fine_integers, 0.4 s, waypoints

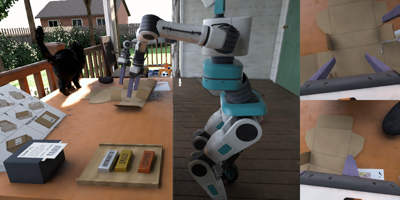R 683 -112 45, 17 25 -95, 8 -97 -24, 0. L 546 41 35, 26 0 -96, 4 -100 1, 120. Base. Camera 127 1146 413, 25 -90 -35, -97 -25 -5
68267,-11169,4504,-28836,-810,-2662,0,54615,4108,3493,31124,576,4198,12021,0,0,0

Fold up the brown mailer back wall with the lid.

68069,-11165,4623,-28837,-809,-2667,0,54500,4093,3509,31118,565,4161,12021,-1,-8,-4
